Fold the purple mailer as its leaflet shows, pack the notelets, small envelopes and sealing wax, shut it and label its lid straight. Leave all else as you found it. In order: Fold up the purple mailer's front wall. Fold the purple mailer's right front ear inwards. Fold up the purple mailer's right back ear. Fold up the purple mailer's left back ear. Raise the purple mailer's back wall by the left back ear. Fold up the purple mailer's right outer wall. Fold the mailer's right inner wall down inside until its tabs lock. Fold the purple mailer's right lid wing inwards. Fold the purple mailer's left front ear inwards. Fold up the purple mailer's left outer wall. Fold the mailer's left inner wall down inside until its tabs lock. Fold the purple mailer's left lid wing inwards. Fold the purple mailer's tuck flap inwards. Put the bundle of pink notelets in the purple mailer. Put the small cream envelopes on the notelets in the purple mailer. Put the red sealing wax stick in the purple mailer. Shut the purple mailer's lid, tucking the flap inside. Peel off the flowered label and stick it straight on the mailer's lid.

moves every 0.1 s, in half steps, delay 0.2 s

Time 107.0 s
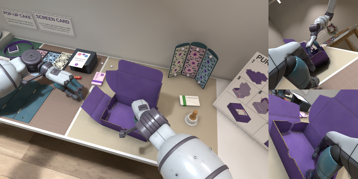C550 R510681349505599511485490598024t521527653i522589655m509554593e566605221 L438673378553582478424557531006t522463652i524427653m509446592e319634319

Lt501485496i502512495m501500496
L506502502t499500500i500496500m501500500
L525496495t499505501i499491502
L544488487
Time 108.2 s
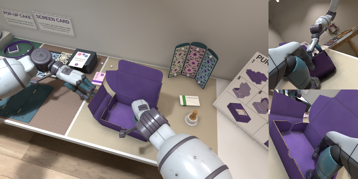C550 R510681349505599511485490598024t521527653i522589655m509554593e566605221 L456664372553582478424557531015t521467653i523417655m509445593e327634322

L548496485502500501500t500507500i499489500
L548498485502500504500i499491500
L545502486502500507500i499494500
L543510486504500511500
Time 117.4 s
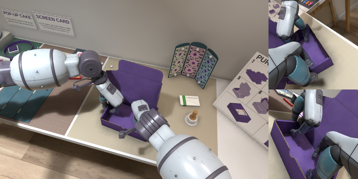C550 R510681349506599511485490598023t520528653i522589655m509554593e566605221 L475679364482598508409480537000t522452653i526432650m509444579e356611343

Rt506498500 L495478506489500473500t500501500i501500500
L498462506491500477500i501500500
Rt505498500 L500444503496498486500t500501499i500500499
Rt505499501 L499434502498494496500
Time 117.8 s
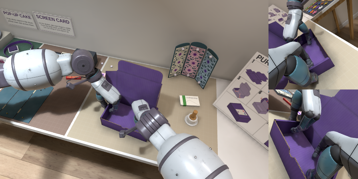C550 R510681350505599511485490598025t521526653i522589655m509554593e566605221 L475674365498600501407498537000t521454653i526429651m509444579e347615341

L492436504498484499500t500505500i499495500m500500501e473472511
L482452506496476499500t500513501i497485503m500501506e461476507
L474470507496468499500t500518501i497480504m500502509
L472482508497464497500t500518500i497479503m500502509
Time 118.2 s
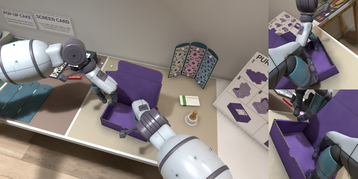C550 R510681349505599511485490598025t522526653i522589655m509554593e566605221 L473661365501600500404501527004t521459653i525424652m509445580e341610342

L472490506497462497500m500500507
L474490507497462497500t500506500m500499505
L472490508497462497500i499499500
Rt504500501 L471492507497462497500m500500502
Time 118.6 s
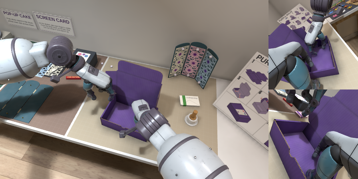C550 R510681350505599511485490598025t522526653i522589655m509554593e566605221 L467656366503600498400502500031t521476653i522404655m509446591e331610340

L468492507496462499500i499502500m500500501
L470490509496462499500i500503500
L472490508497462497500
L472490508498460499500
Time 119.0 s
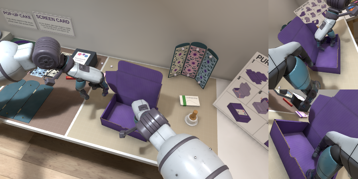C550 R510681349505599511485490598024t521527653i522589655m509554593e566605221 L459653367505600496405504468031t521477653i521406655m509446592e322611337

L477492509498460499500
Rt504500501 L480496512497462497500
L485502521494464495500e488512490
L494508529490468490500
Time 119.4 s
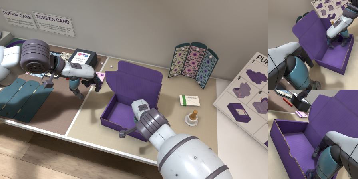C550 R510681349505599511485490598024t521527653i522589655m509554593e566605221 L454651369509600496418505443031t521477653i521406655m509446592e317614333

L507514542487470484500
L515522551486470483500
Rt505500501 L521528553484472482500
L527530553485472480500
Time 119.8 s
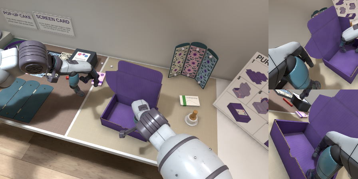C550 R510681349505599511485490598024t521527653i522589655m509554593e566605221 L455653376519598490432506427031t521477653i521406655m509446592e317619331

L540532540486476479500
L551536523488482480500
L554532503493490484500e537534486
L550526489496496489500e530526488
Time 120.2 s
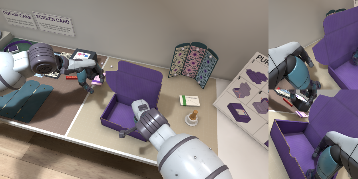C550 R510681349506599511485490598024t521527653i522589655m509554593e566605221 L464658383535592484446506416031t521477653i521406655m509446592e323626327

L533516491498498493500e519516492
Rt504499501 L513510497
hold
hold
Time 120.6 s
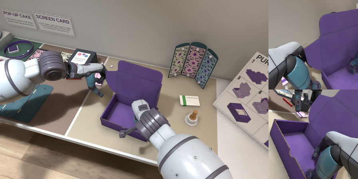C550 R510681349505599511485490598024t521527653i522589655m509554593e566605221 L470661381541590483449508414031t521477653i521406655m509446592e328630326

L502504491
L501504480
L498504470504500501500
L498502467509498502500i500501500
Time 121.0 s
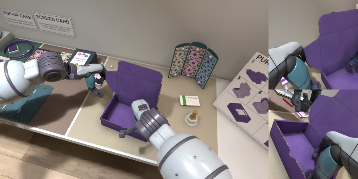C550 R510681349505599511485490598024t521527653i522589655m509554593e566605221 L470661378541590484449508414031t521477653i521406655m509446592e327631325

L502502463513494503500
L506502461516494503500
L511498458520492501500i500503500
L517496457523492498500
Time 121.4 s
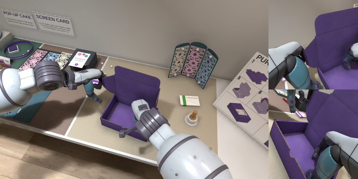C550 R510681350505599511485490598024t521527654i522589654m509554593e566605221 L470661371540591495452516414031t521477653i521405655m509446593e325635320

L525494461522492495500i500504500
L529496467521492494500e521538465
L537498476519492492500i500504500e529538467
L545500486520492491500e539538465
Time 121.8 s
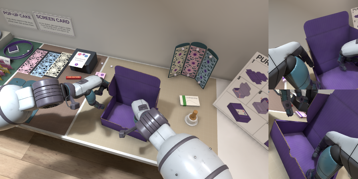C550 R510681349505599511485490598024t521527654i522589655m509554593e566605221 L474660364543590510458530414030t521477653i521407655m509446593e328644313

L548500498519492492500i500502499e545534470
L548500511516492493500i500500499e547528477
Rt504499500 L542502521512494495500e543520486
L535504526511496496500i500498500e535510495
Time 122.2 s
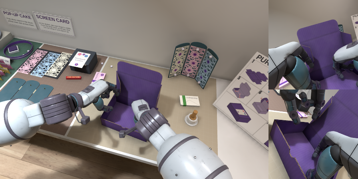C550 R510681349505599511485490598024t521527654i522589655m509554593e566605221 L483658363547585524465543417028t521477653i522410654m509446593e337650307

L526502532i500497501
L517502530
L496502499497502500500i499497501
L474502463492502504500i499497500
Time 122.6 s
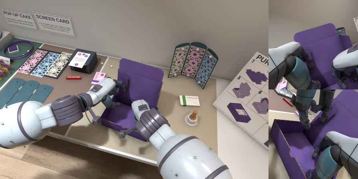C550 R510681349505599511485490598024t521527653i522589655m509554593e566605221 L489658369548583529467548419029t521477653i522409655m509446593e343651307

Rt504499501 L453500438485504506500e449496492
L450492435482506509500t500498500i500502500e447486505
L470478460489504517500t500495500i501506500
L499462489495500522500t500495500i501509500
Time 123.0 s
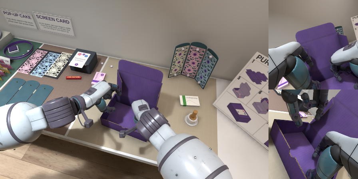C550 R510681349505599511485490598024t521527653i522589655m509554593e566605221 L480657357546586521463540416030t521477653i521406655m509446593e334650306

L518438507497496523500t500495500i501506500
Rt505499501 L521422515496496517500t500496500i500505500e563462559
L522410521495496512500t500496500i500503500e563458559
L519408524495494509500t500500499i500501500e562456553
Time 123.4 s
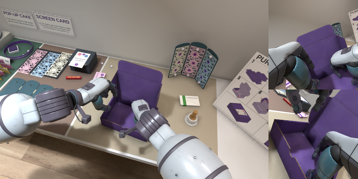C550 R510681349505599511485490598024t521527653i522589655m509554593e566605221 L481643357532593519460532414020t521470653i523415655m509446593e343644316

L521404525495494506500t500494499i501507499m500500499e564454548
L523406526496494505500t500499500i500501500m500500501e563452546
L526416537496494505500t500498500i500503499m499500500e561450545
L531428554496496505500i500497501m500500501
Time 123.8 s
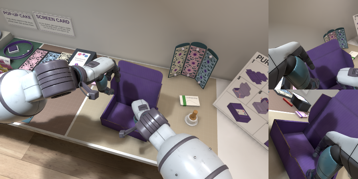C550 R510681349505599511485490598024t521527653i522589655m509554593e566605221 L485625361528594518462528412014t522467653i523420654m509446592e356635326

L537452574497498503500i500498500
L537480587
L532498581
L526502566e517478514
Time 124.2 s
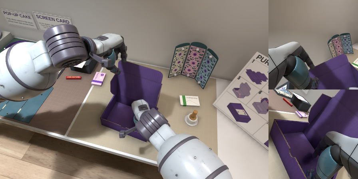C550 R510681349505599511485490598024t521527653i522589655m509554593e566605221 L491613374525595517463525411015t522467653i523417655m509446593e367625333

L515504538
hold
hold
hold
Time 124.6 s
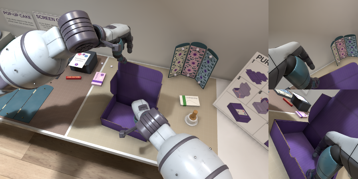C550 R510681349505599511485490598024t521527653i522589655m509554593e566605221 L495613383526595517463526411015t522467653i523417655m509446593e369622335

L505526504
L506546502t500496500i500504500
L504550501
L502536501
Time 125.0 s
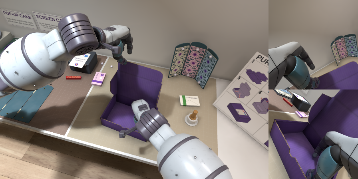C550 R510681349505599511485490598024t521527653i522589655m509554593e566605221 L495618383526595517463526411014t522466653i523418655m509446593e368625334

L500526500t500497500i501504500
Rt505499501 L498520499503500500500
Rt505499502 L500510500504500498500t499498500i500504500
L501506498504500498500t500497500i500504500
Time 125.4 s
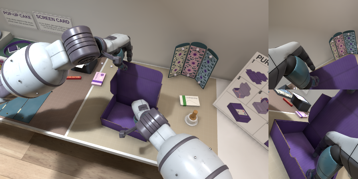C550 R510681349505599511485490598024t521527653i522589655m509554593e566605221 L495623382526595518463527411007t522462653i524423655m509446593e367628332

L501504498504500498500
L499504494504500498500t500497500i500504500
L494504485508500496500t500497500i501504500
L490508474515500494500i501504500e467520486
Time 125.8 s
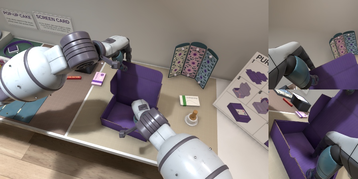C550 R510680349505599511485490598024t521527654i522589655m509554593e566605221 L494623381528594521464531412002t522459653i524427655m509446593e365629330

Rt504499500 L485514465526500490500t500497500i501504500
L482518462531500487500t500497500i500504500
L483528460534500487500i500504500
L488532464535500485500t500497500i500502500
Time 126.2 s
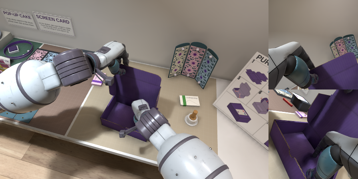C550 R510681349505599511485490598024t521527654i522589655m509554593e566605221 L491624374534587537467547419000t522456653i525431655m509446593e357636325

L492536472537500484500t499501500e451546449
Rt504498500 L492540481537500484500t500495499i501507498m500500498
L496544489537500486500t501490497i502513495m500500496
L499554494537500486500t501485495i503517493m500500496
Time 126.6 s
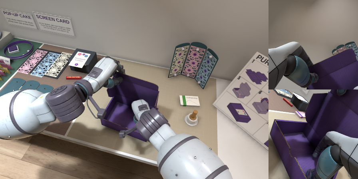C550 R510681349505599511485490598024t521527653i522589655m509554593e566605221 L488629367544567560474573437000t522453652i525433655m509445591e347645315

L502558501535500485500m500500496e475538448
L503560505533500485500t501493497i503514495e483530458
L501556506522500492500t501498500i501505499m500500501
L500554503t501500500i500501500
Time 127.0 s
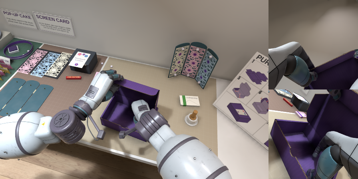C550 R510681349506599511485490598024t521527652i522589655m509554593e566605221 L488635366550544575484589458000t522450651i525429656m509445586e342653305

Rt505497502 L504554508495500503500t500501500
L506554518486500507500t500501500i500509498
L507550524480500509500i501513497
L506542521474500513500t501500499i502518496
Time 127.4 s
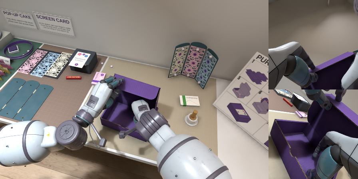C550 R510681349505599511485490598023t521528653i522589655m509554593e566605221 L488642366550545574483589458006t521455653i523412659m509446588e342655302

L497512497471500513500t500506500i501506497m500500502e499490517
L485478467471500513500t500510501i500497497m500500503e492486516
L474464437470500512500i499493498m500500504e488490511
L470458426471500513500i499494500e494492508
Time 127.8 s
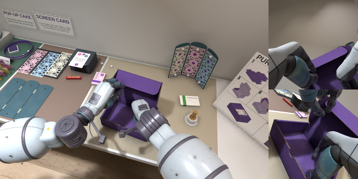C550 R510681350505599511485490598025t521526653i522589655m509554593e566605221 L487645364546561564476578443002t522458652i524427654m509446589e341654304

L481474448481500510500t500502500m500500502e499496504
hold
Li500499501
hold
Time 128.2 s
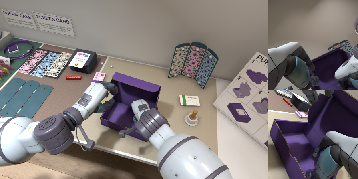C550 R510681349505599511485490598024t521527653i522589655m509554593e566605221 L482639352542572556472569433009t522463653i523421654m509446592e340653304

hold
hold
L502502504
hold
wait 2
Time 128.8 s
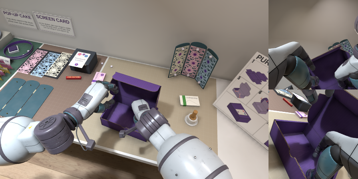C550 R510681350505599511485490598024t521527653i522589655m509554593e566605221 L482639353542572556472568433010t522463653i523420655m509446593e340652305

Le506512487
Rt504497500 Le512528460
L503504503e518540440
Le522540432
Le523540431
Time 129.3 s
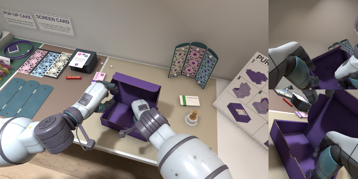C550 R510681350505599511485490598025t521527653i522589655m509554593e566605221 L482639353542572555472568433010t522463653i523420655m509446593e342657298

Le526538431
Le530536429
Rt504498501 Le531532427
Rt504498502 L500504503e523522447
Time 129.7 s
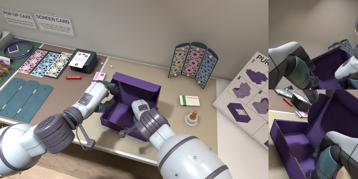C550 R510681350505599511485490598025t521526652i522589655m509554593e566605221 L482639353542572555471568433010t522463653i523420655m509446593e348665283

Rt504499502 Le512510473
hold
hold
hold
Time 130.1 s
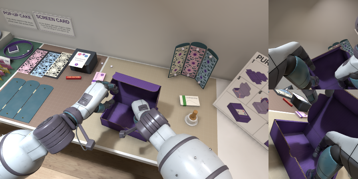C550 R510681349505599511485490598024t521527653i522589655m509554593e566605221 L482639353542572555472568433010t522463653i523420655m509446593e351668276

hold
R500512500t504495501i500503500 L485502509498508506500t500503500i500497500
R500492500506502499500 L465502515498516512500t500507500i499494500
R497462497514502496500t504492500 L444500524499524517500t500510500i499490500e403454578
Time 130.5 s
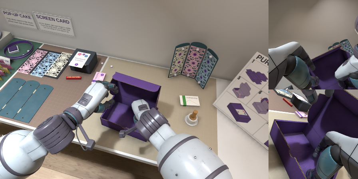C550 R510681349505599511485490598023t522528654i522590655m509554593e566605221 L481640353542573554469568433010t522464653i523420655m509446593e349668278

R495434491521500494500t500496500 L434502526499530523500t500511500i498489500e383434595
R496422476526496490500t497500499 L435504535499532523500t500512500i499489499e384416601
R499426466524492489500i499502500 L446514544498532524500t500512500i499489499
R513434456512494492500t497498499i499505500 L457518555498534524500t500509500i500491500
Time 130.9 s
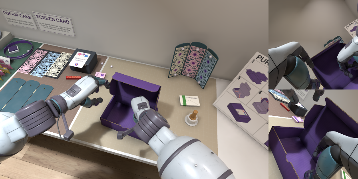C550 R509669348510597523484478596032t524521654i522592655m509554593e568602214 L469640359540579547448562441029t522476653i522408655m509446593e327656296

R527444448500502497500t499493500i500508500 L466524563495534525500t500506500
R546450444493506499500t499491500i500509500 L473528568495532525500
R561452444491506498500 L479530570497532523500
R578456455490508500500 L486532571497532523500
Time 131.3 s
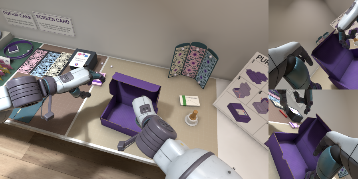C550 R515655338514595527483475595040t521516653i522600655m509554593e573588203 L461645371535586538425550456042t521485653i522399655m509446593e312634315

R588466474490508500500 L490534569497532523500
R595484508490508500500 L494538570498534524500
R591498541490508500500 L494540573498534524500
R579508567490508500500e499528548 L496540574497532523500
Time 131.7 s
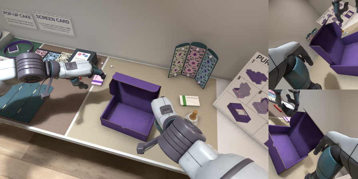C550 R532647332516597520488481597045t521513653i521603655m509554593e576574195 L459652385528591530410536475043t521485653i522399655m509446593e310613331

R565514582491506498500 L499538574497530523500
R556516590493506496500 L500536572498532524500
R550520590493508496500 L500534570498532524500
R550524590493508496500 L501534568498532524500
